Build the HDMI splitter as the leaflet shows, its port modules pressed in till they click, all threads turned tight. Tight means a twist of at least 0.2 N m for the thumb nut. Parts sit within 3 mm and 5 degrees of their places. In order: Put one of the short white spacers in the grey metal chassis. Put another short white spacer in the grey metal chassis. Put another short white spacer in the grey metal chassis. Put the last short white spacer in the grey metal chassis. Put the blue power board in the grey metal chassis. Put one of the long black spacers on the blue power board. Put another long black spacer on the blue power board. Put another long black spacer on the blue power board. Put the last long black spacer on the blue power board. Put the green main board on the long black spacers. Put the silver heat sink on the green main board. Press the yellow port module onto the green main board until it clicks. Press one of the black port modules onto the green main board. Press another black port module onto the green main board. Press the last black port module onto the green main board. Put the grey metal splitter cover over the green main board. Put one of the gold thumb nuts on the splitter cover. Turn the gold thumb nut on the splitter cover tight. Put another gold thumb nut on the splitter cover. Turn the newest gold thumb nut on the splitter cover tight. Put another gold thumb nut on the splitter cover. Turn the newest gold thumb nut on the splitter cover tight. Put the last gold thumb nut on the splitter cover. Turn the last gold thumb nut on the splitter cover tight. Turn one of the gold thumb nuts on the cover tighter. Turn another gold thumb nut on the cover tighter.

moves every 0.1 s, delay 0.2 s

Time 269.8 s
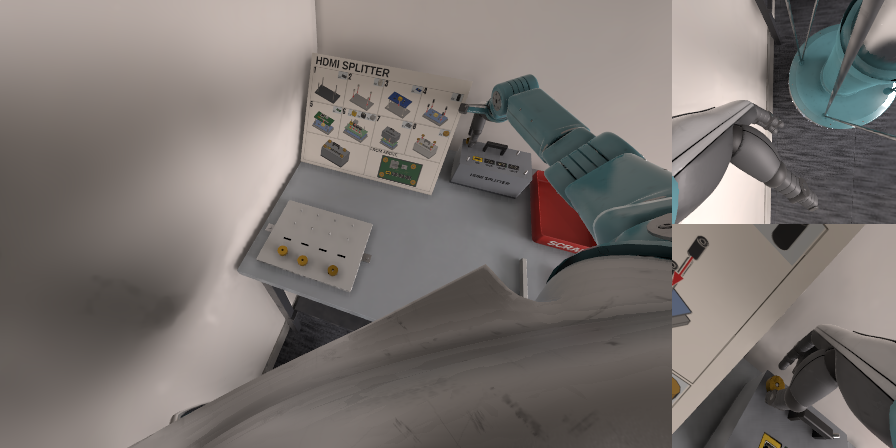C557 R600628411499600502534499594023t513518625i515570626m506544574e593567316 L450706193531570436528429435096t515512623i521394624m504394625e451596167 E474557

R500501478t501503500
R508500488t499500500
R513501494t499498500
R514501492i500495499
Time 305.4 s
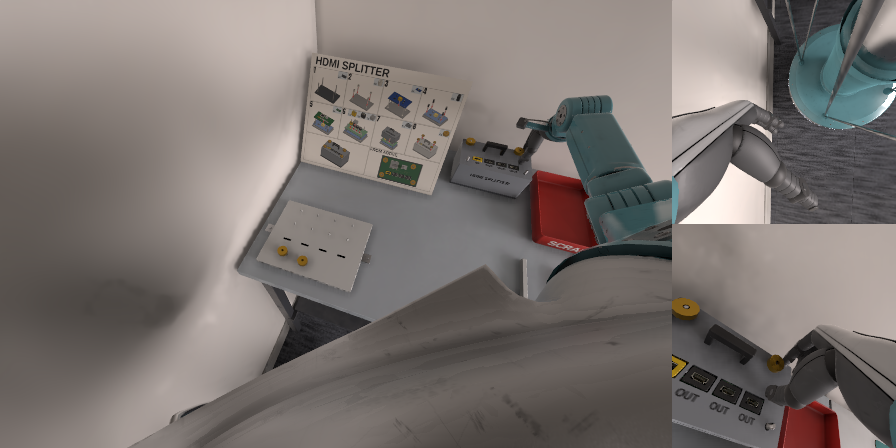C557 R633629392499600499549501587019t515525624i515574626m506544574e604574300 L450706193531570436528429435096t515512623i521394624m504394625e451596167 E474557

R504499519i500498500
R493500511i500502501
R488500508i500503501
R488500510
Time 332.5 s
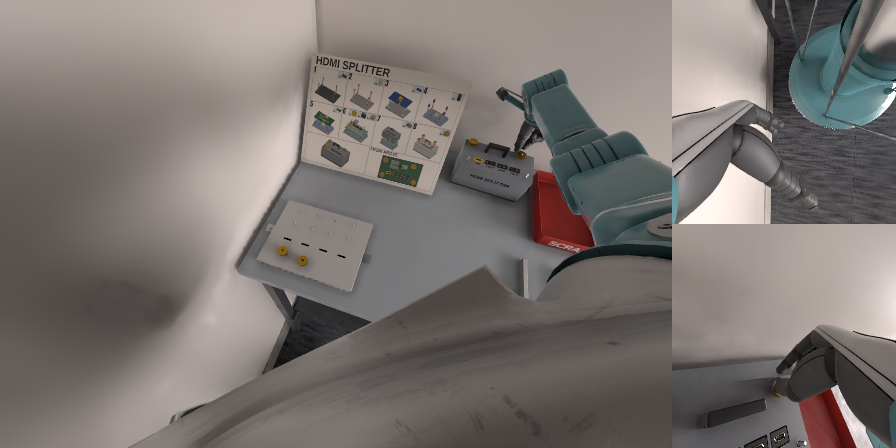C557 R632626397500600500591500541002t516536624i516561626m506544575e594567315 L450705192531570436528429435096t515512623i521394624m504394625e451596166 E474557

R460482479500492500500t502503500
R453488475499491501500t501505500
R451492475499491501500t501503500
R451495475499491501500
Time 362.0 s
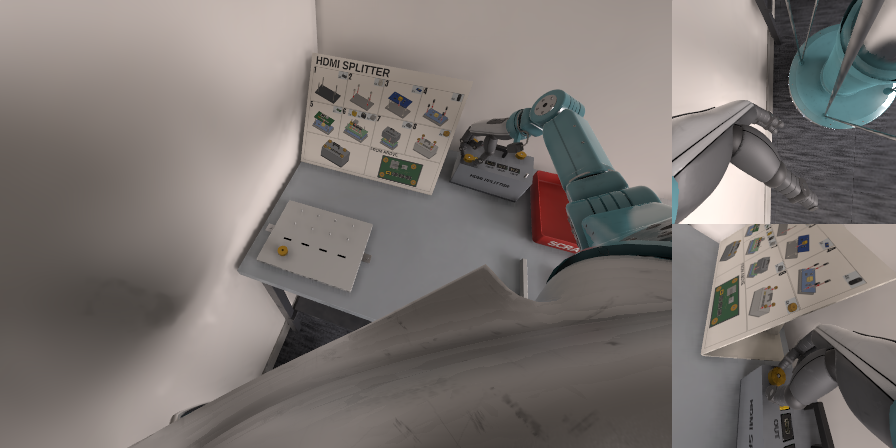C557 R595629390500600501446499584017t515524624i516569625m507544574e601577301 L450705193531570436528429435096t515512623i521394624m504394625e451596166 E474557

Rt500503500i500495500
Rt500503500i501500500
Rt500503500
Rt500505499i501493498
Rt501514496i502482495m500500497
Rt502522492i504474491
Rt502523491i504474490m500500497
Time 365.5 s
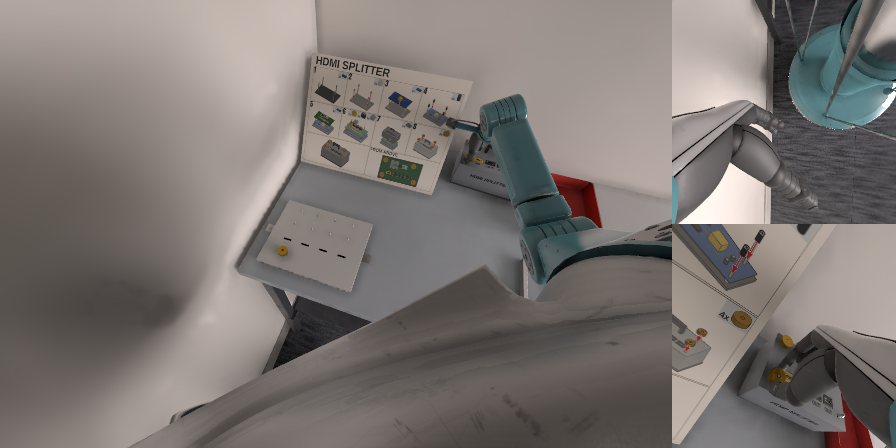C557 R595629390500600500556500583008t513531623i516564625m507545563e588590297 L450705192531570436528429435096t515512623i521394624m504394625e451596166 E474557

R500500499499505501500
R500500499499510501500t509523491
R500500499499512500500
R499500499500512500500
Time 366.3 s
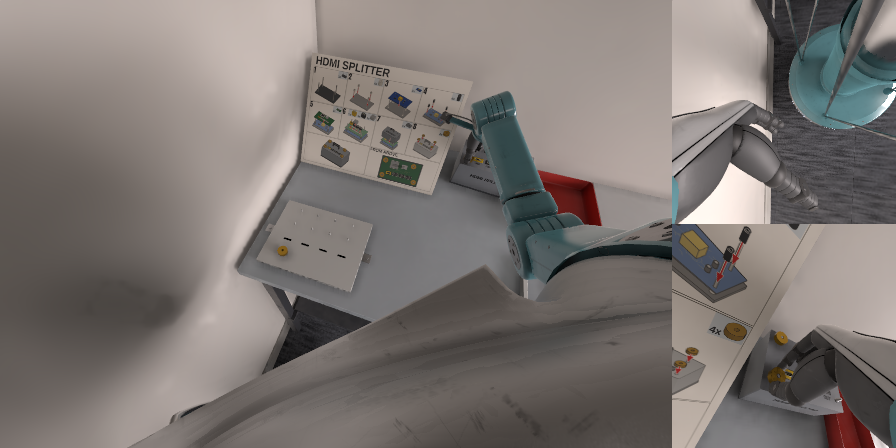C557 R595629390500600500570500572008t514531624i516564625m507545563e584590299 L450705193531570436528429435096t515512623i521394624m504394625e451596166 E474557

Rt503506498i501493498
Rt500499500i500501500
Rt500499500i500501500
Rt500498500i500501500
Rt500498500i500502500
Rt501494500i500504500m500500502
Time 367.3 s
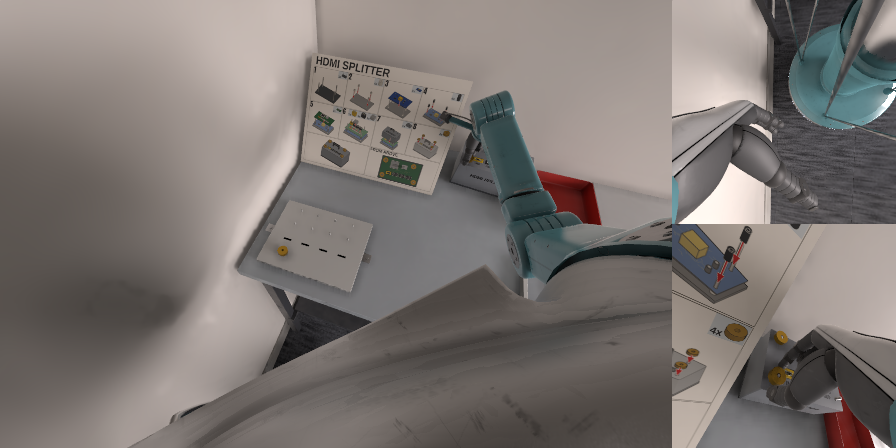C557 R595629390500600500570501571018t514524624i516571626m507544567e584590300 L450706193531570436528429435096t515512623i521394624m504394625e451596166 E474557

hold
hold
R500490500t501499500i500501500
R498481498m500500501
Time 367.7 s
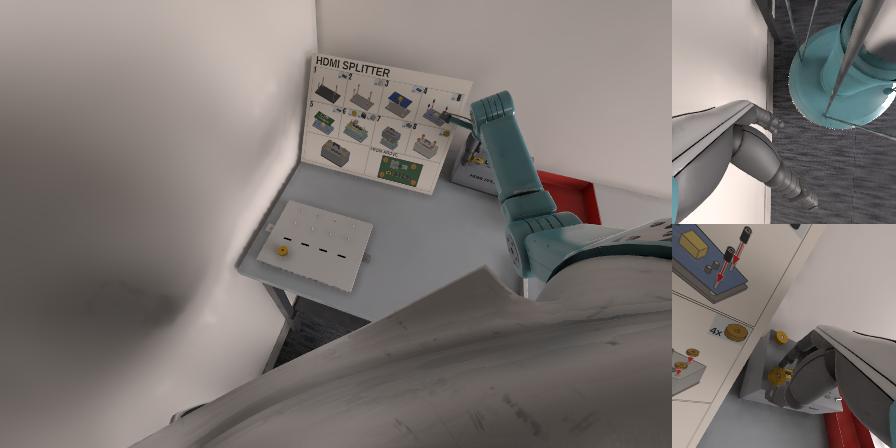C557 R595629390500600500570501571019t515523625i515571626m506543573e584590300 L450705193531570436528429435096t515512623i521394624m504394625e451596166 E474557

R483484491500498500500t500499500
R466493483500497500500
R455500477500496500500
R452503475499495500500
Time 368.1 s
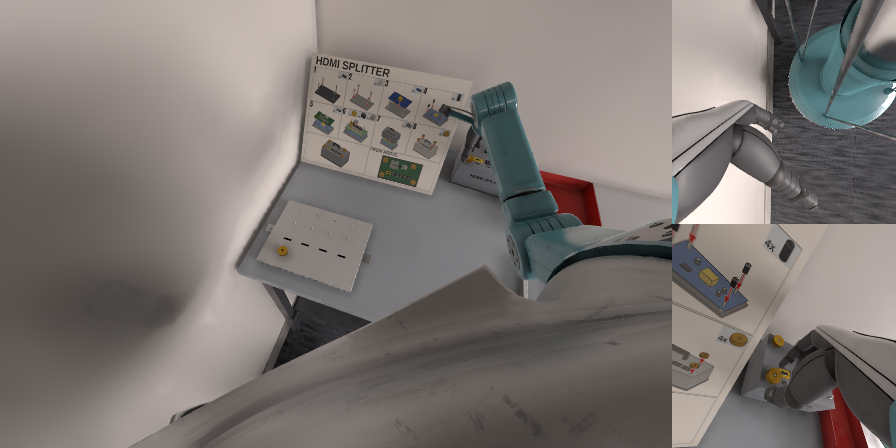C557 R590624388500600500569500573020t515522625i515572626m506543574e584590299 L450705193531570436528429435096t515512623i521394624m504394625e451596166 E474557

R450505475499495500500
R450505476500495500500
R450505475500495500500
R451505475499495500500
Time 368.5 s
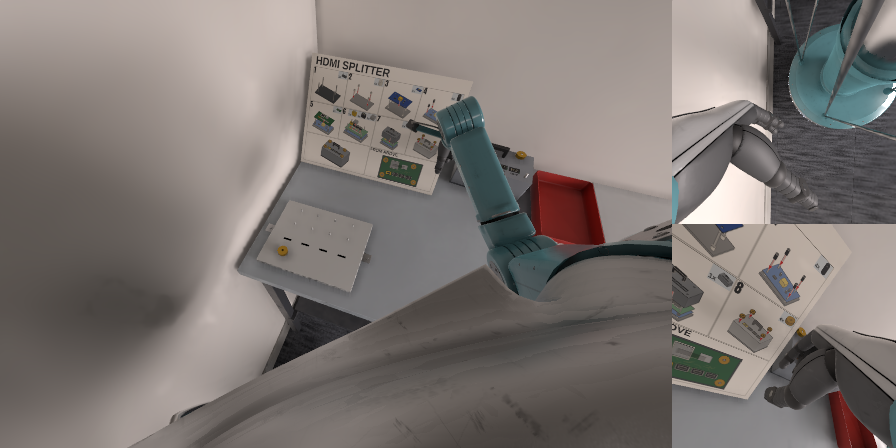C557 R572624379500600500565500576020t515522625i515572626m506543574e578597293 L450705193531570436528429435096t515512623i521394624m504394625e451596166 E474557

R451505475499495500500e483509489
R450505475500495500500e483508490
R450505475500495500500
R450505475499495501500
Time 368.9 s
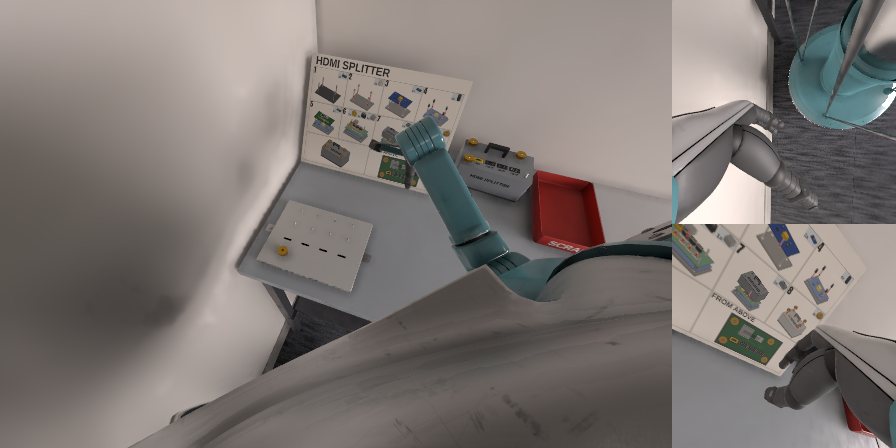C557 R552626368500600500559500581020t515522625i515572626m506543574e570602287 L450705193531570436528429435096t515512623i521394624m504394625e451596166 E474557

R450505475499495501500
R450505475500495500500
R450505476500495500500
R451505476500495500500e476501493
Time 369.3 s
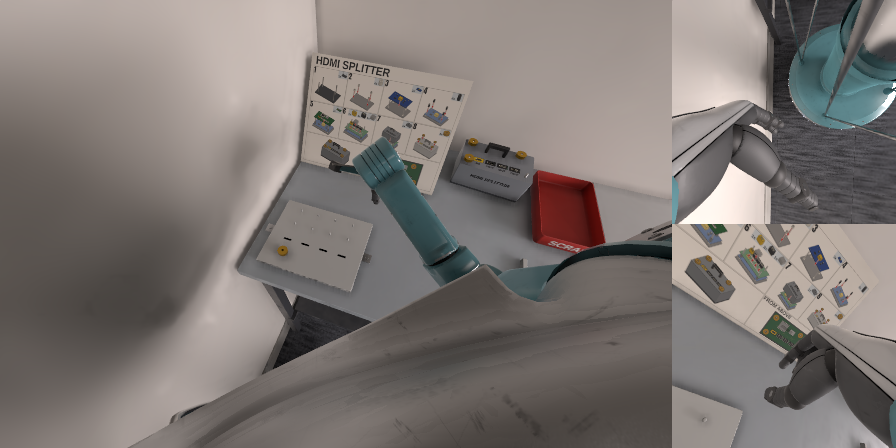C557 R528628356500600500552500585020t515522625i515572626m506543574e561604282 L450705193531570436528429435096t515512623i521394624m504394625e451596166 E474557

R451505475500495500500e476500494
R451505475500495500500
R450505475499495501500
R450505475499495501500e477496501
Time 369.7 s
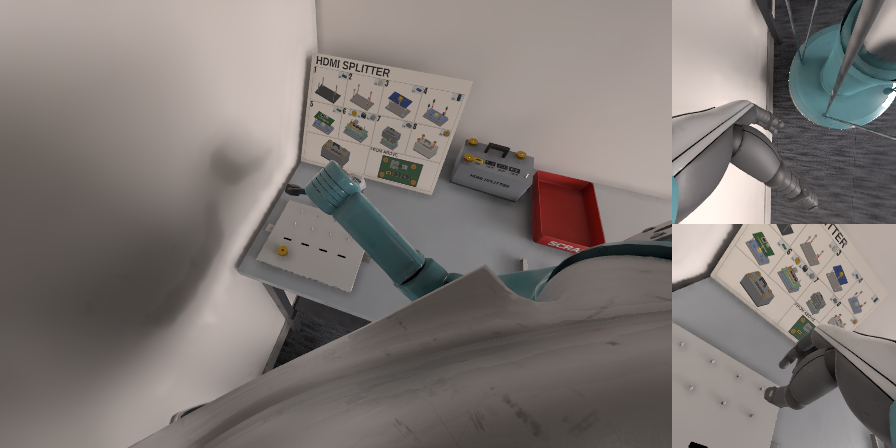C557 R507631345500600500546500589020t515522625i515572626m506543574e550605279 L450705193531570436528429435096t515512623i521394624m504394625e451596166 E474557

R450505475500494500500e482494510
R452505476500494500500e483492515
R456504478500496500500e482491515
R463503481499497501500e482490514
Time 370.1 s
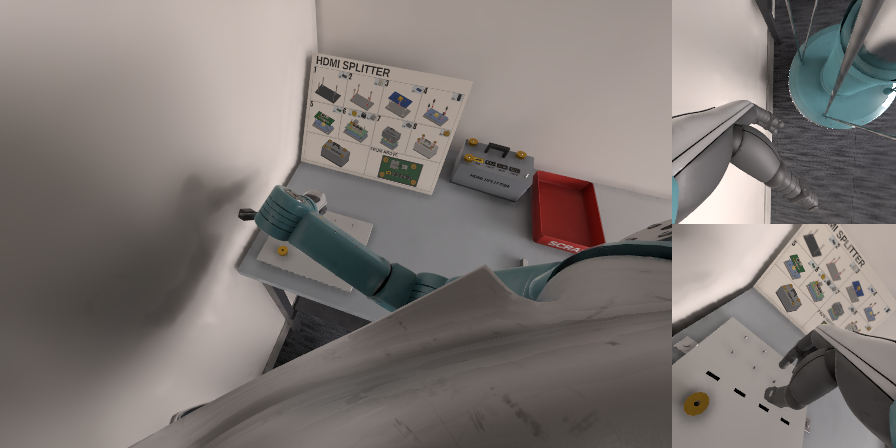C557 R486633335501600500538500592020t515522625i515572626m506543574e540604279 L450705193531570436528429435096t515512623i521394624m504394625e451596166 E474557

R473502486499497501500e487491512
R483502491e492493511
R492501496
hold
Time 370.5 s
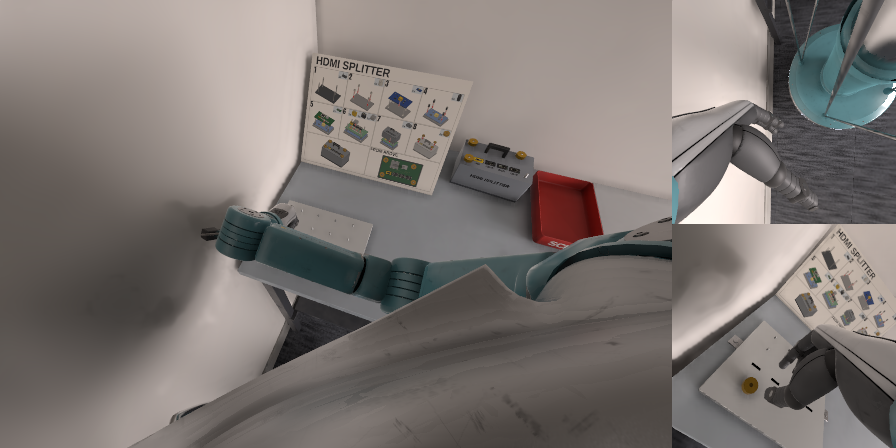C557 R472634328500600500534500594020t515522625i515572626m506543574e533600284 L450706193531570436528429435096t515512623i521394624m504394625e451596166 E474557

hold
R500500500
R500502500
R498509500e501499504
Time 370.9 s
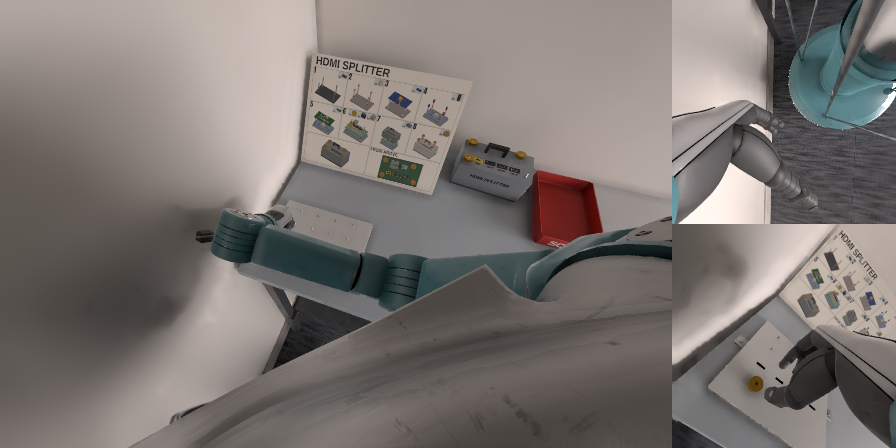C557 R471634327500600500534501594020t515522625i515572626m506543574e532599286 L450705193531570436528429435096t515512623i521394624m504394625e451596166 E474557

R496518500501499500500e501497508
R496524501e501497509
R498527500e501498507
R499523500e501498505
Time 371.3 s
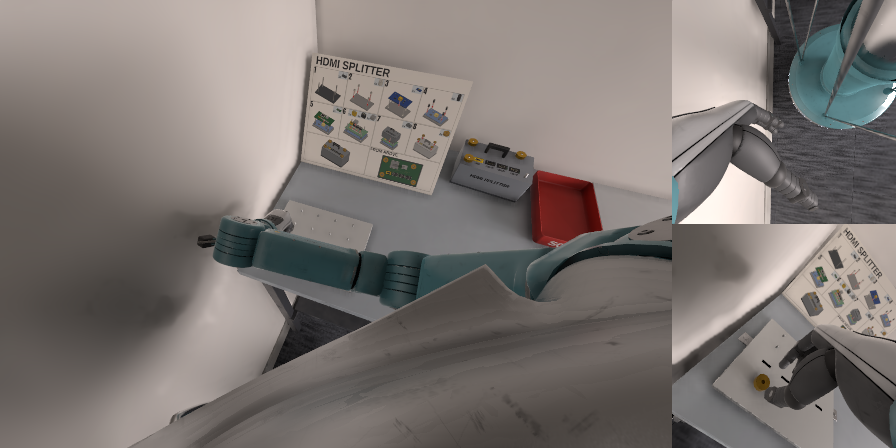C557 R470638327500600500534500594020t515522625i515572626m506543574e532599287 L450705193531570436528429435096t515512623i521394624m504394625e451596166 E474557

R500517500e500498504
R500509500e500499502
hold
hold
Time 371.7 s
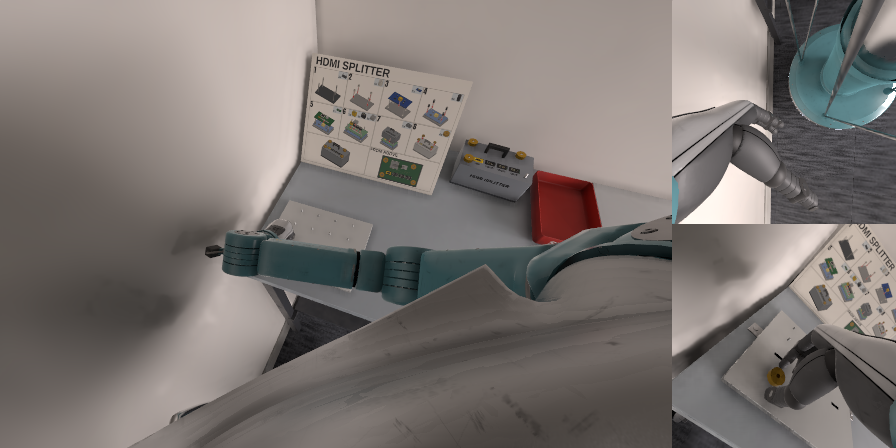C557 R469648327500600500533500594020t515522625i515572626m506543574e533598290 L450706193531570436528429435096t515512623i521394624m504394625e451596167 E474557

Rt501506500i500494500
hold
Ri500493500
Rt500505500i500493500
Rt500505500i501493500
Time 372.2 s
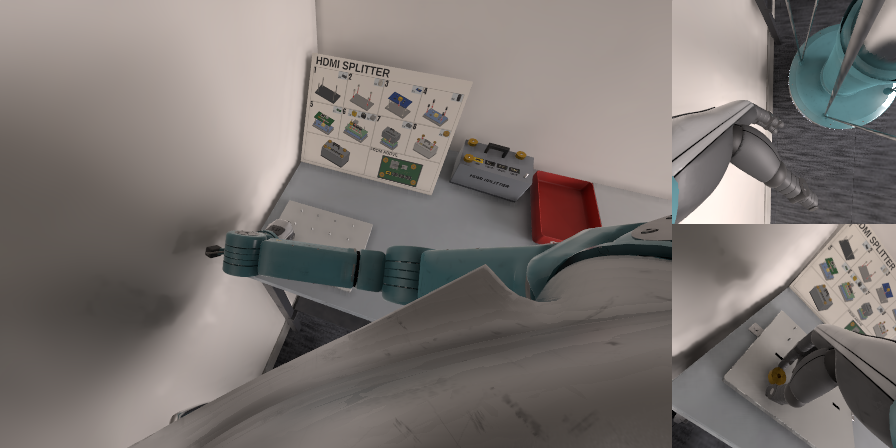C557 R469648327500600501533500594015t515526625i515569626m506543574e533598290 L450706193531570436528429435096t515512623i521394624m504394625e451596167 E474557

R501502499499500499500i501492499
Rt500502499i501494498
R500502499t500505498i501491497m500500499
Rt500510497i501488496m500500497
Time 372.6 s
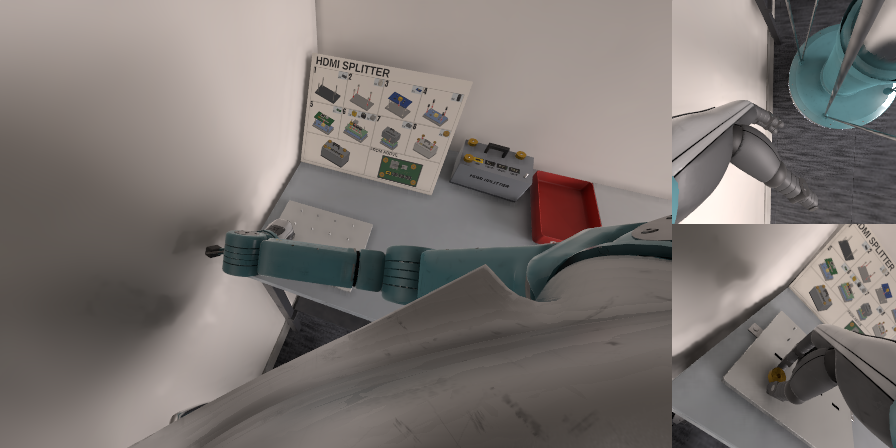C557 R469648328500600501533499594010t515529625i515565627m506543574e533598290 L450706193531570436528429435096t515512623i521394624m504394625e451596167 E474557

Rt501511497i502488497
R500496499m500500497
R500486499m500500497
R506474502500501500500t501511497i501489497m500500497
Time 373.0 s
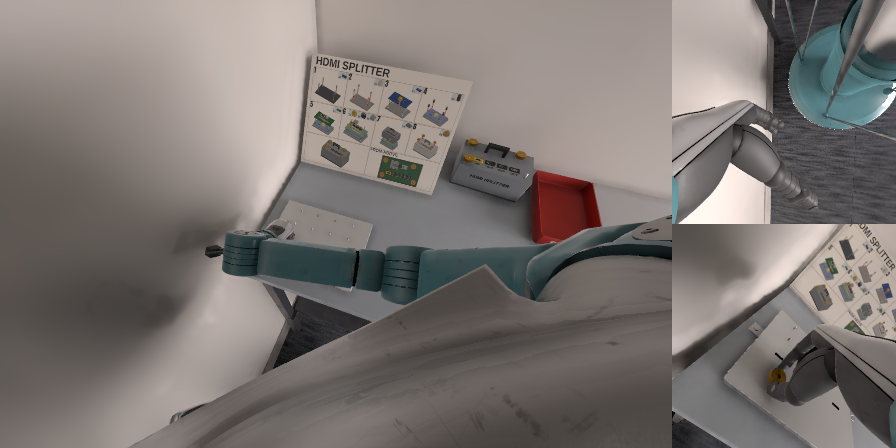C557 R469648327500600500533500594009t515529624i516563626m506544572e533598290 L450706193531570436528429435096t515512623i521394624m504394625e451596167 E474557

R518465505500503500500
R531465509500504500500m500500497
R541470512500504500500
R547476513500504500500e530510493
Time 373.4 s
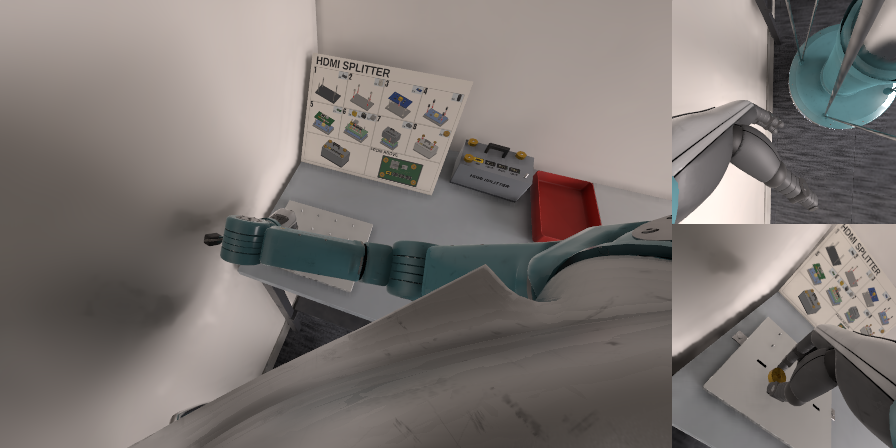C557 R474636329500600500536500593009t515529624i515563626m506544569e535598292 L450706193531570436528429435096t515512623i521394624m504394625e451596167 E474557

R550481514500505499500m500500497e526515478
R552485514500506499500e524514476
R553488515500505499500e526509483
R554490516500505499500m500501498e530505490
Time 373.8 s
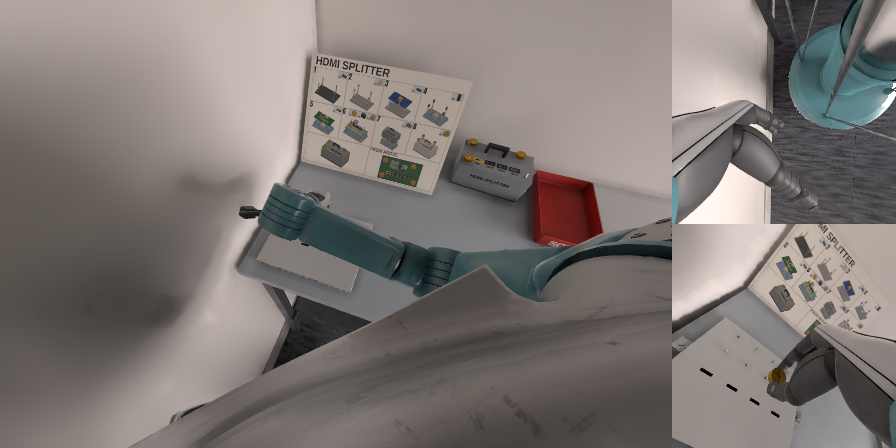C557 R494626334500600500542500591009t515529624i515563626m506544565e547601290 L450705193531570436528429435096t515512623i521394624m504394625e451596167 E474557

R553491516500505499500e528503490
R553492515500505500500e521504484
R553493514500505500500e519504483
R554494515501505499500
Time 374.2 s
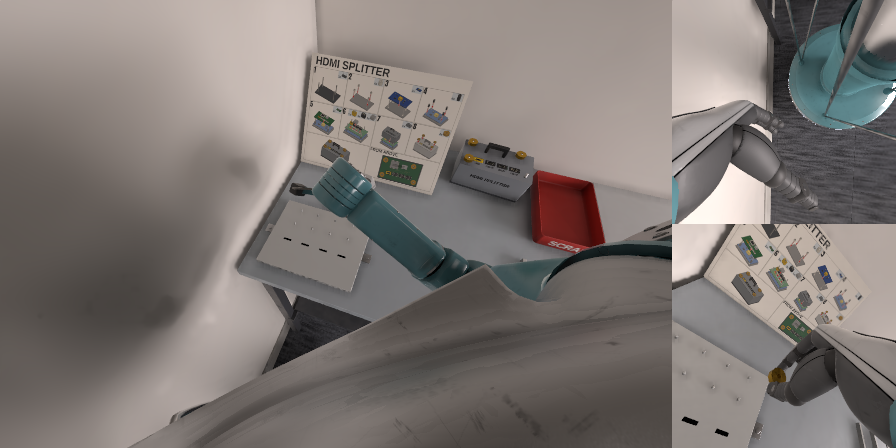C557 R513623340500600500547500588009t515529624i515563626m506545563e559604284 L450705193531570436528429435096t515512623i521394624m504394625e451596166 E474557

R554495515501505499500
R553496516500505499500
R553496515500505499500
R553496515500505500500
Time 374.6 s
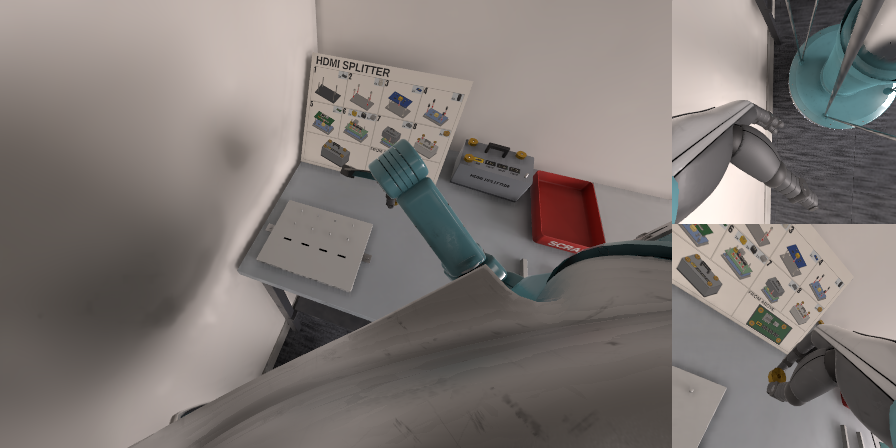C557 R539620347500600500554500584009t515529624i515563626m506545563e570604279 L450705193531570436528429435096t515512623i521394624m504394625e451596166 E474557

R554497515500505500500e529491497
R554497515500505500500e528490498
R554498515500505499500e525490498
R553498515501505499500
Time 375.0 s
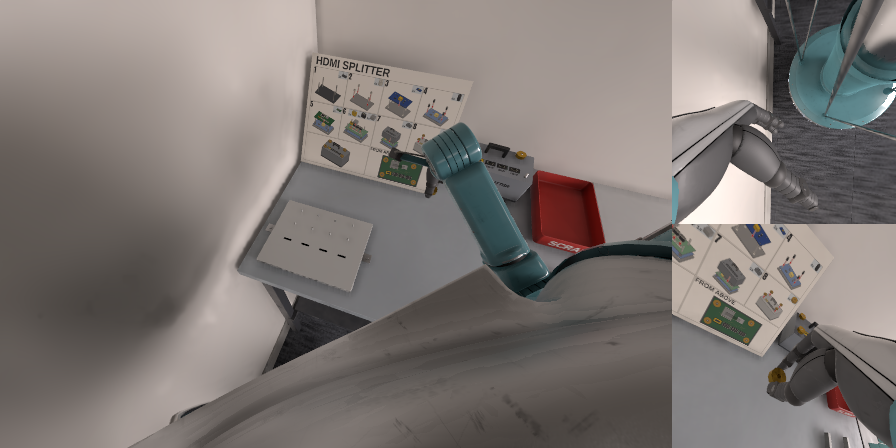C557 R559618353500600500559500580009t515529624i515563626m506545563e581601278 L450705193531570436528429435096t515512623i521394624m504394625e451596166 E474557

R553499515501505500500
R554500515500505500500
R554500515500505499500
R554500515500505499500
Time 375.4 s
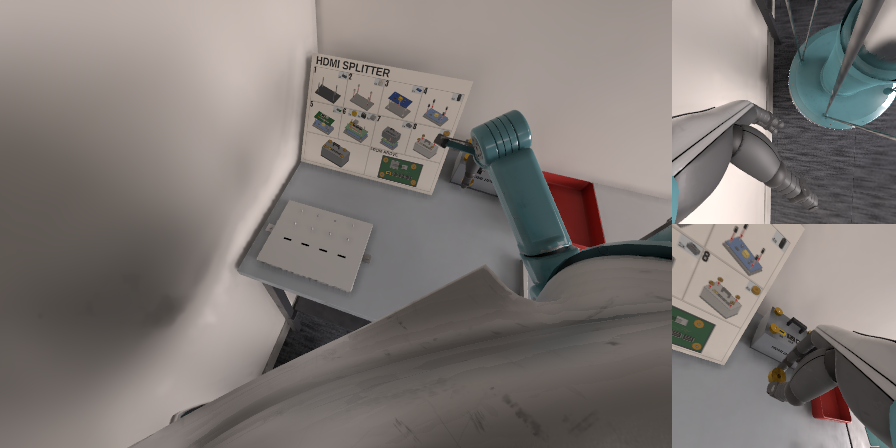C557 R584618360499600500566500575009t515529624i515563626m506545563e591597277 L450705193531570436528429435096t515512623i521394624m504394625e451596166 E474557

R553501515500505500500e517488506
R553502515501505500500e516487507
R554503515501505499500
R550505514500504499500
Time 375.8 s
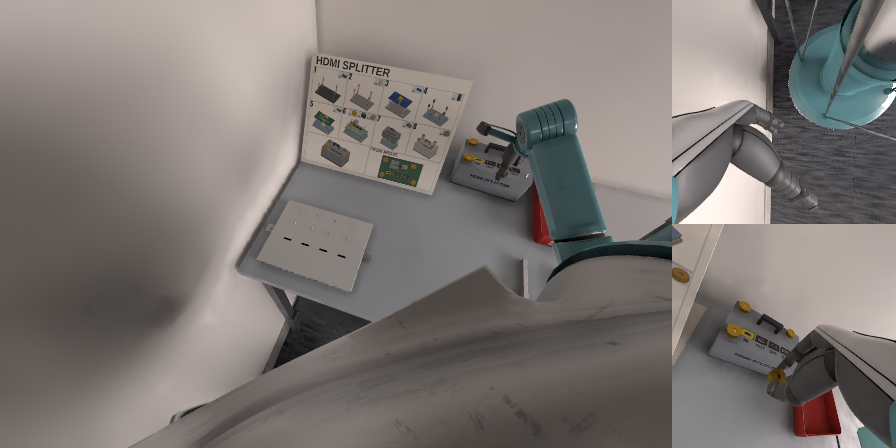C557 R607618366500600499571501570009t515529624i515563626m506545563e597593279 L450705193531570436528429435096t515512623i521394624m504394625e451596166 E474557

R543507513500504499500
R533508510
R520509505501502500500
R509508502
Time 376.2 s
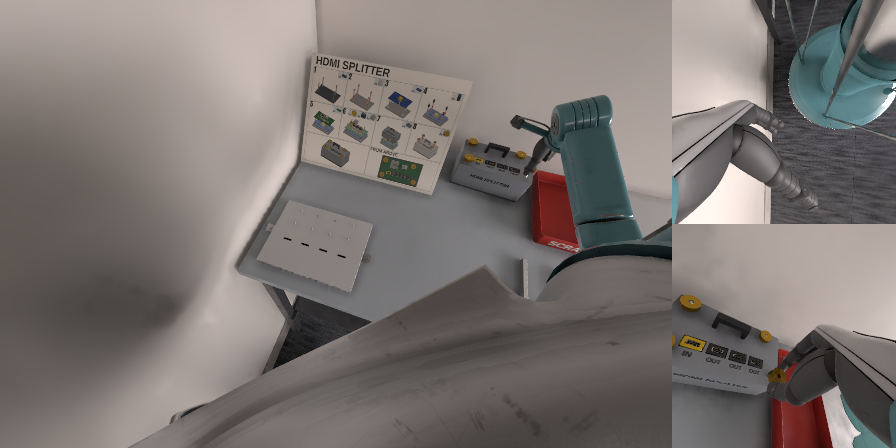C557 R627621372500600499575500566009t515529624i515563626m506545563e602587284 L450705193531570436528429435096t515512623i521394624m504394625e451596166 E474557

hold
R500501501500500499500
hold
hold
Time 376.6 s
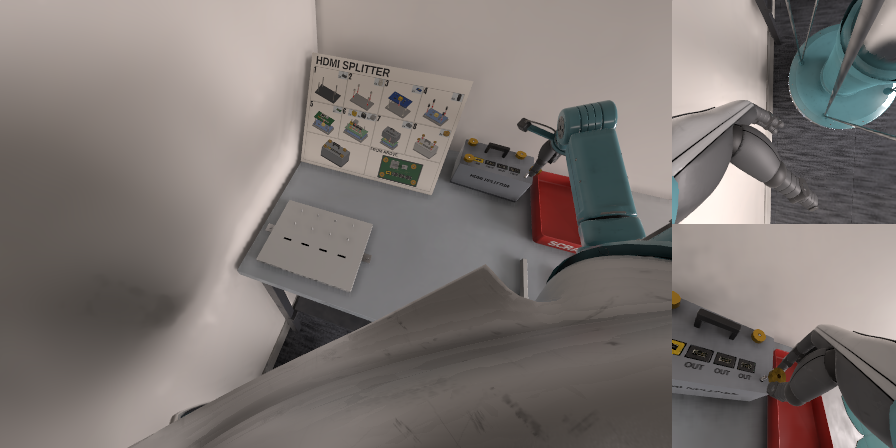C557 R631623373500600500576500565009t515529624i515563626m506545563e602586285 L450705193531570436528429435096t515512623i521394624m504394625e451596166 E474557

hold
Rt502510498
R499502501
R498504502501500500500
R498505503t501511497
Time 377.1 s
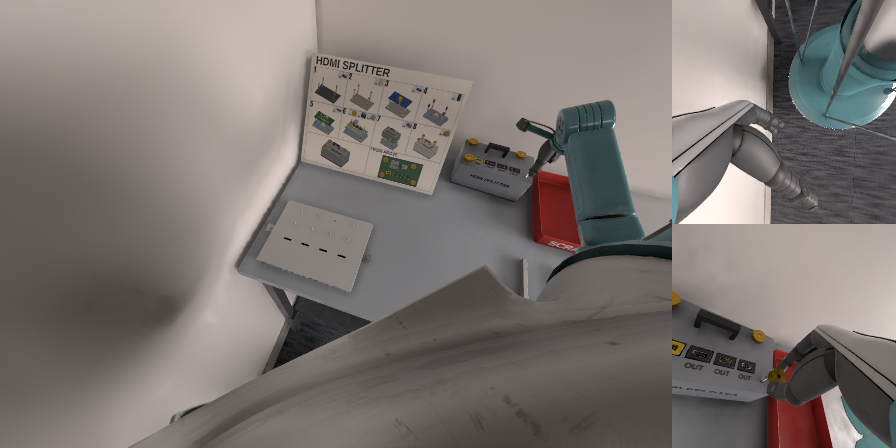C557 R631623373501600500576500565010t516529624i515563626m506545563e602586285 L450705193531570436528429435096t515512623i521394624m504394625e451596166 E474557

R498505502
R498504503501500500500
R499504502
R500503501
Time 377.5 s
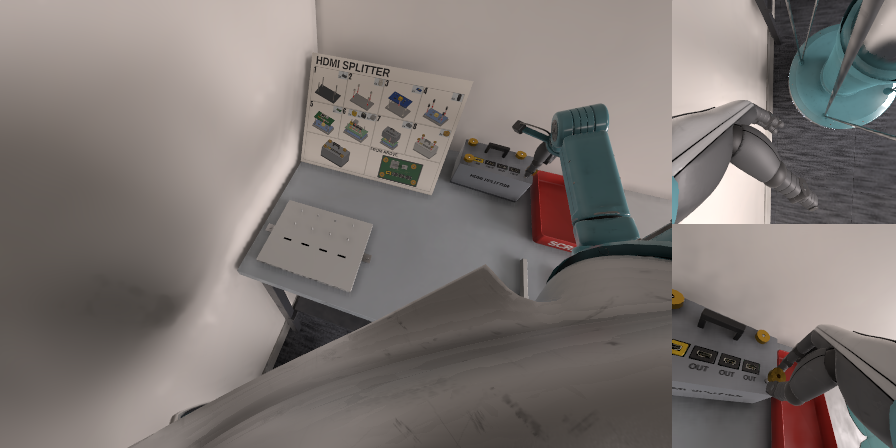C557 R630625374500600501576499565009t517529624i515563626m506545563e601587286 L450705193531570436528429435096t515512623i521394624m504394625e451596166 E474557

R500503500
R500503500
R500504500
R500505500
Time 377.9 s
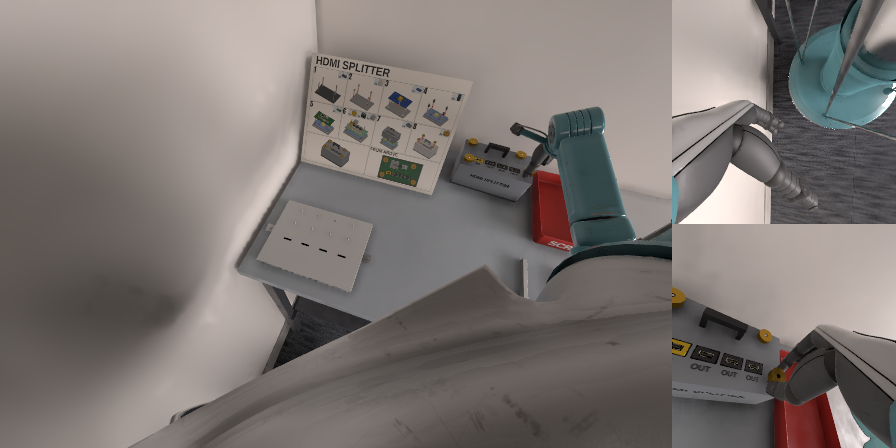C557 R630627375500600502576499565009t517529624i515563626m506545563e601587286 L450705193531570436528429435096t515512623i521394624m504394625e451596166 E474557

R500505500
R500504500
hold
hold
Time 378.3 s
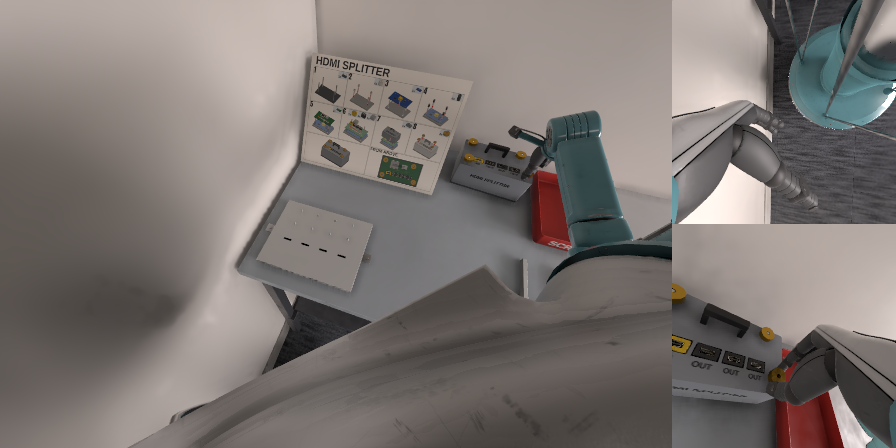C557 R630628375500600502576498565010t517529624i515563626m506545563e600588286 L450705193531570436528429435096t515512623i521394624m504394625e451596166 E474557

Rt500506499i501494499
Rt500501500i500499500
Rt500499500i500501500
Rt500499500i500502500
Rt500498500i500502500
Rt500498500i500503500
Rt500495500i500505500m500500502
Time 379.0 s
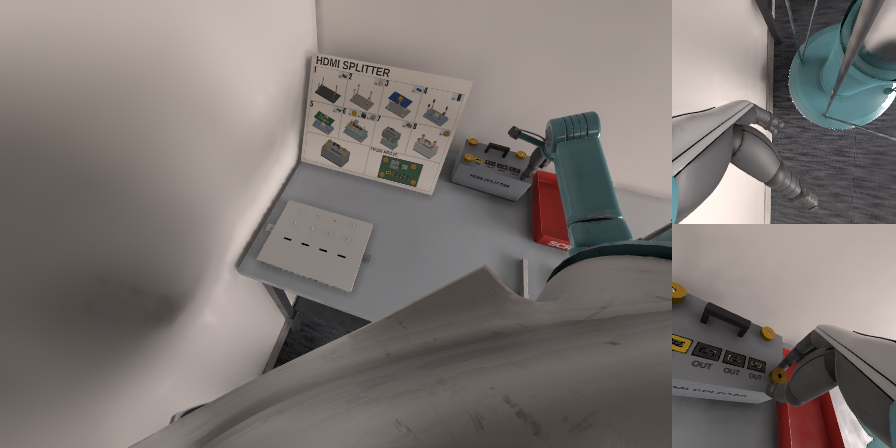C557 R630629375500600502576499565013t516527625i515565626m506545563e600588286 L450705193531570436528429435096t515512623i521394624m504394625e451596166 E474557

Rt499497500i500503500m500499507
Rt499499500m500498508
Rm500499507
R502499497i500500499m500500505
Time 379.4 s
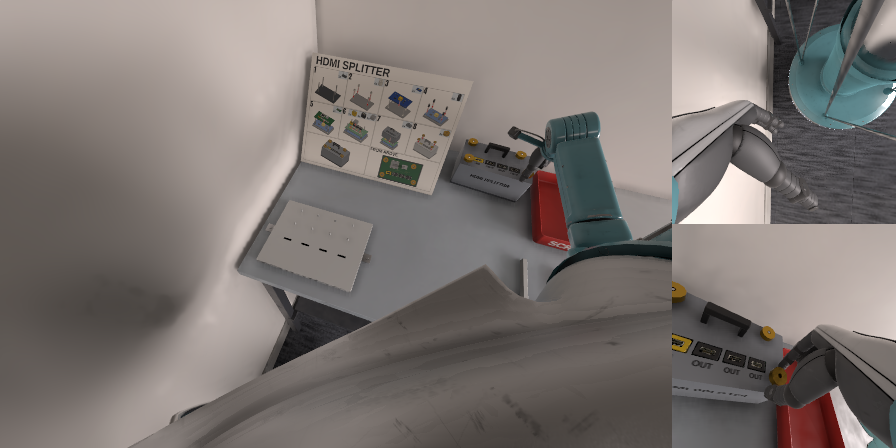C557 R630629375500600502576499565018t516524625i515570626m506544567e600588286 L450705193531570436528429435096t515512623i521394624m504394625e451596166 E474557

R506498493m500500502
R509498492m500500502
R510499498
R507499504
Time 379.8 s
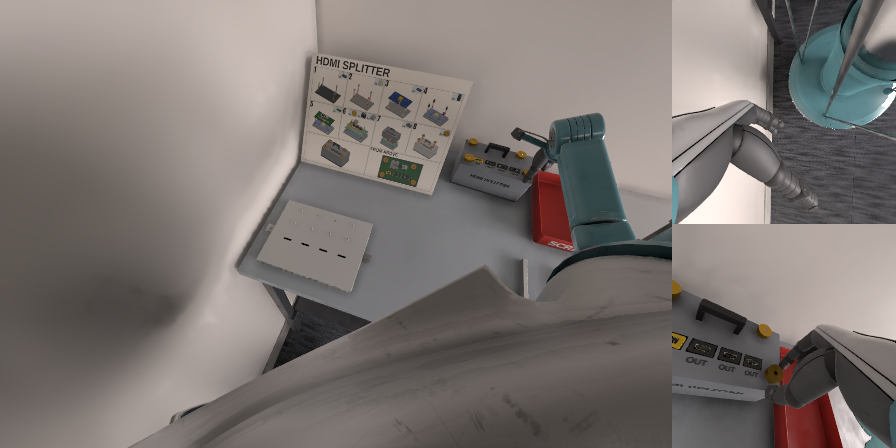C557 R631628373500600502576499565017t515524625i515569625m506543573e601588284 L450705193531570436528429435096t515512623i521394624m504394625e451596166 E474557

R499500508m500501501
R493500510
R491499512
R493499514
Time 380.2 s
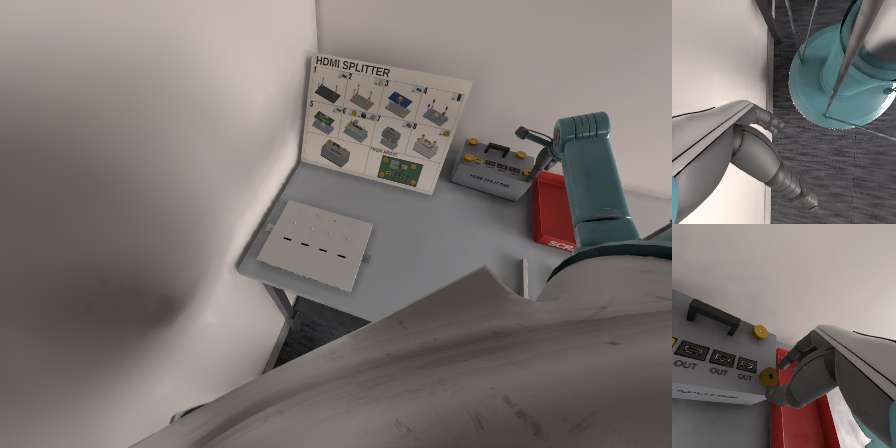C557 R633628374500600501576499565017t515524625i515570625m506543574e601587285 L450705193531570436528429435096t515512623i521394624m504394625e451596166 E474557

R497500516t504504499
R495500509t505506499
R486500493t504508498
R483500483t502507499
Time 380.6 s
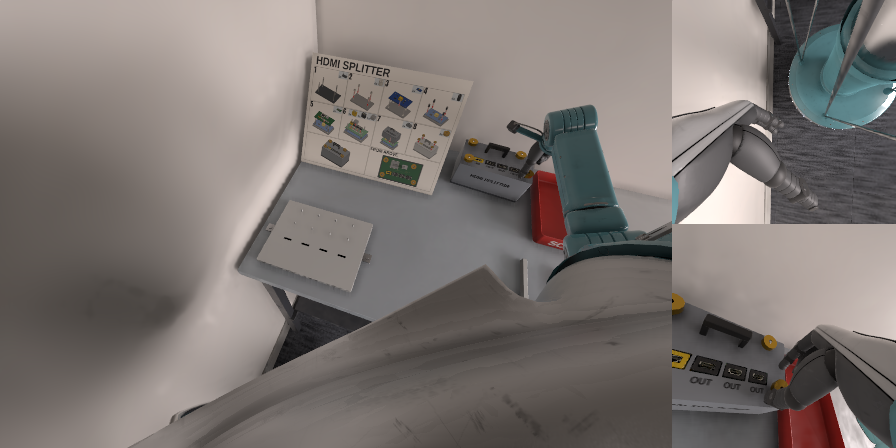C557 R630628379500600501576499565023t513518625i515570625m506544574e600586290 L450705193531570436528429435096t515512623i521394624m504394625e451596167 E474557

R494500484t500501500e504505484
R505500488t499499501
R509501487t498498501
R507501485i499495500
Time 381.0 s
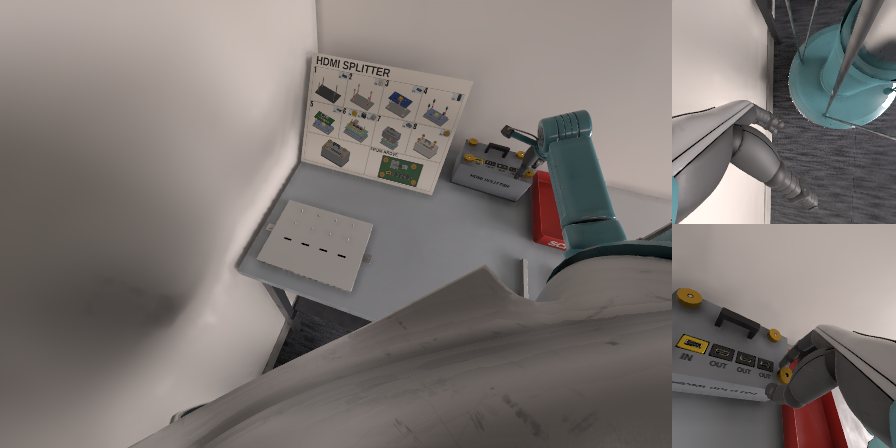C557 R626628375501600502576498565016t517526624i516571625m506544574e599589286 L450705193531570436528429435096t515512623i521394624m504394625e451596167 E474557

R503501484
R505501492i500492499
R514501507i501491499
R517500517
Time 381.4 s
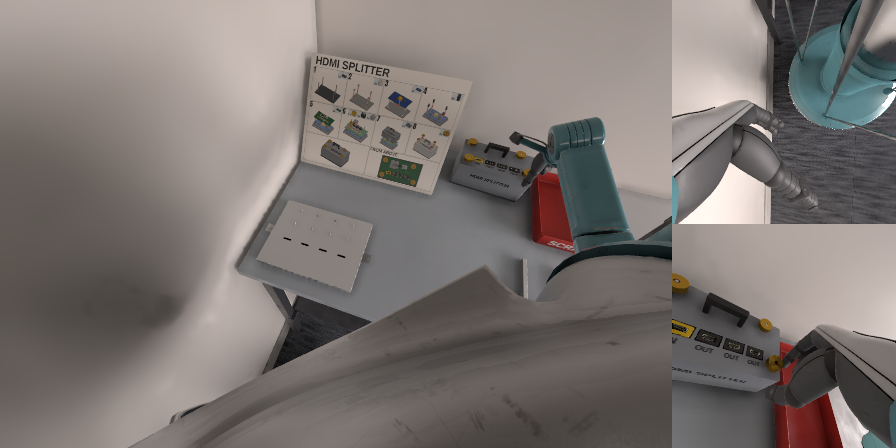C557 R629628369501600502576498565018t515524625i514572626m506544574e601589281 L450705193531570436528429435096t515512623i521394624m504394625e451596166 E474557

R506500517i500501500
R495500513
R492499512i500503500
R494500514
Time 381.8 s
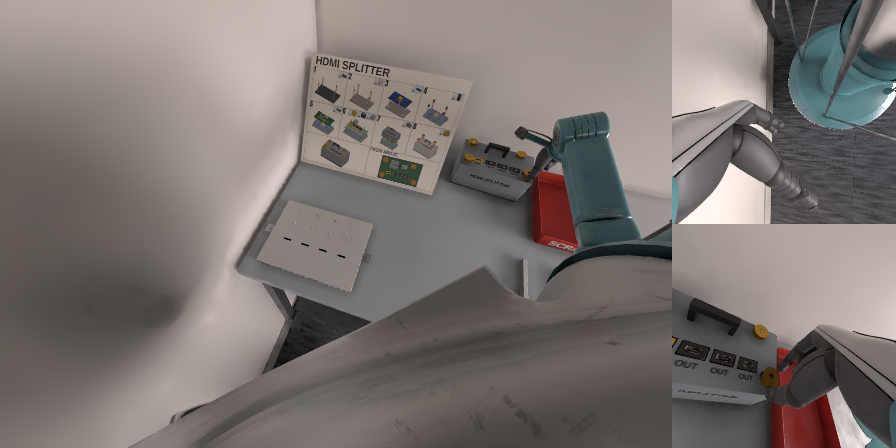C557 R633628375500600501576499565017t513523625i515567625m507544574e602587285 L450705193531570436528429435096t515512623i521394624m504394625e451596166 E474557

R497500515t505504499
R494500508t506507499
R485499493t504509498
R483500483t502507499
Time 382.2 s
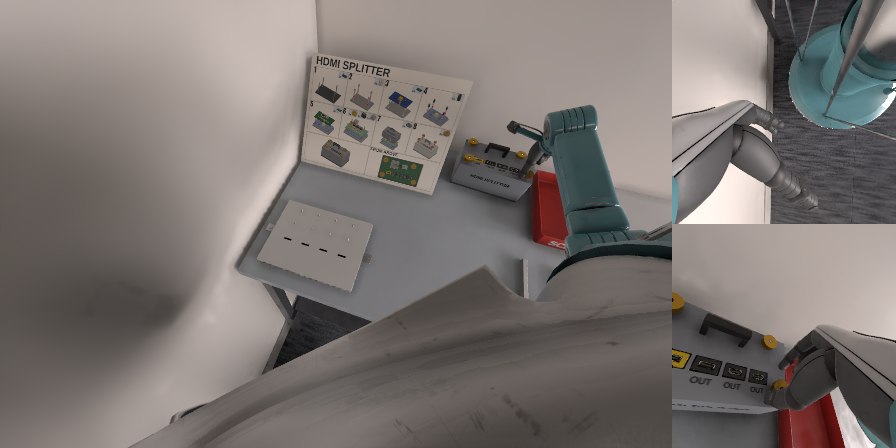C557 R630628380500600501576499565022t515519625i515569625m506544575e600586290 L450705193531570436528429435096t515512623i521394624m504394625e451596166 E474557

R494500484t499501500
R505500488t498498501
R509501487
R507501484
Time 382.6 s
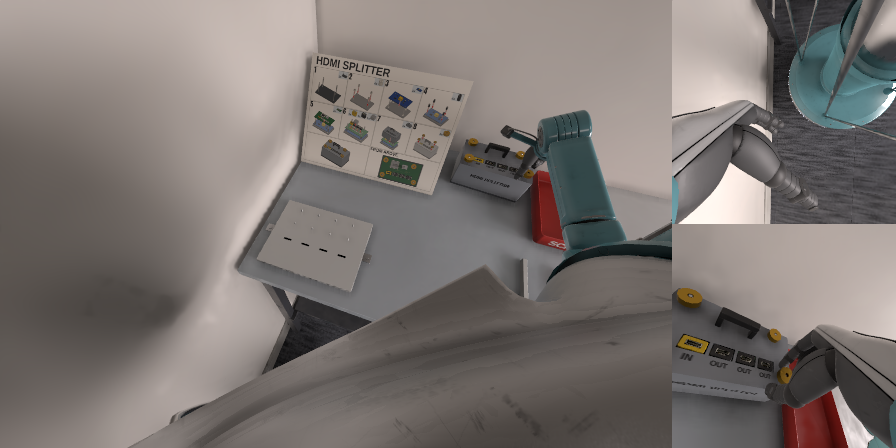C557 R626628375501600502576498565017t517526624i516572626m506544575e599589285 L450705193531570436528429435096t515512623i521394624m504394625e451596166 E474557

R503501484i499493499
R505501492i500492499
R514501507i500491499
R517500517
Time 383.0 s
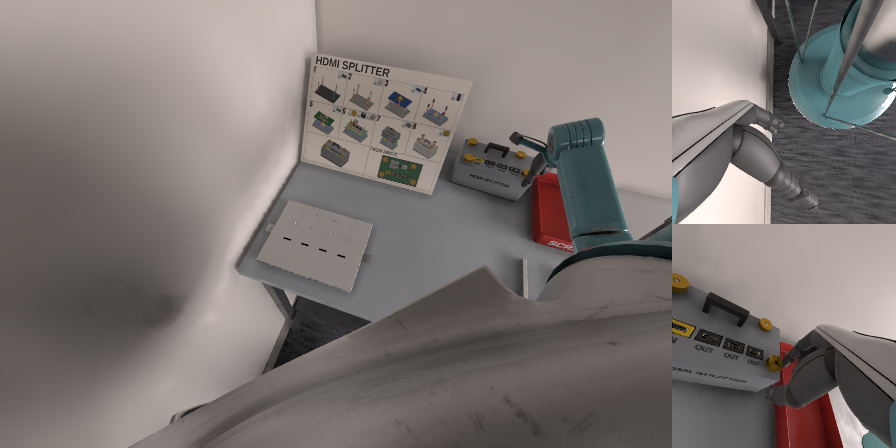C557 R629628369501600502576498565019t515524625i514573626m507544575e601590281 L450705193531570436528429435096t515512623i521394624m504394625e451596167 E474557

R507500517i500501500
R495500513e499495511
R491499512
R493499514
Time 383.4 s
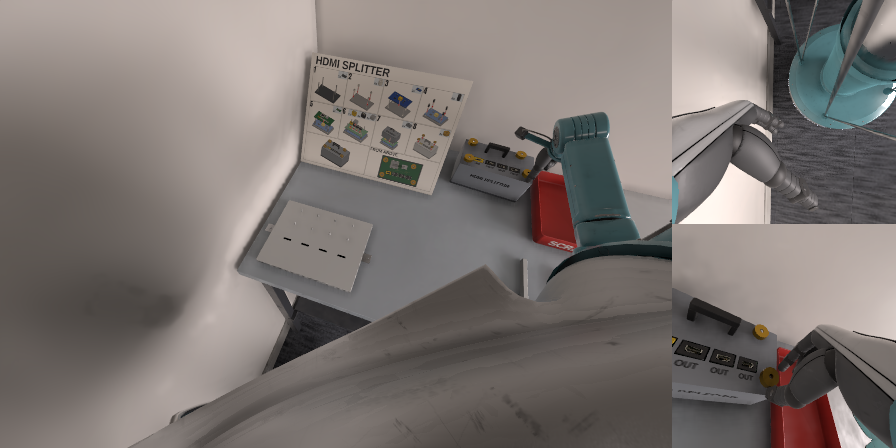C557 R633629375500600501576499565017t513523625i515567625m507544574e601587285 L450705193531570436528429435096t515512623i521394624m504394625e451596166 E474557

R497500515t504504499
R495500508t505507499
R486500493
R484500483t502507499
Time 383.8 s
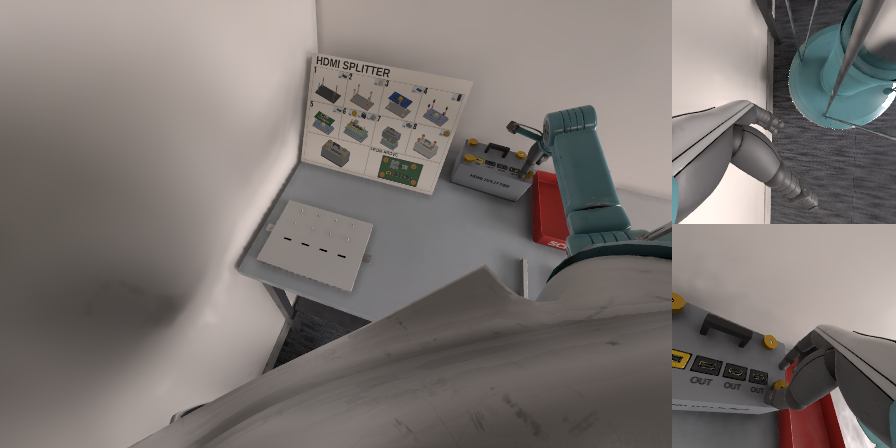C557 R630629379500600501576499565023t513518625i515569625m507544575e601586290 L450706193531570436528429435096t515512623i521394624m504394625e451596167 E474557

R494500484t499501500
R505500488t499499500
R509501487
R506501484t499498500
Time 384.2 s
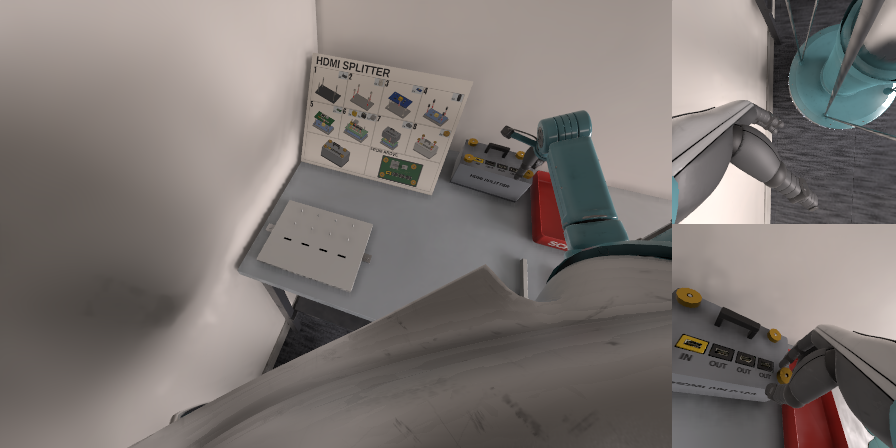C557 R626628375501600502576498565016t517526624i515571626m507544575e600588285 L450706193531570436528429435096t515512623i521394624m504394625e451596167 E474557

R502501484i500494499
R504501492i500492499
R515500508i501492499
R517500517i501494499
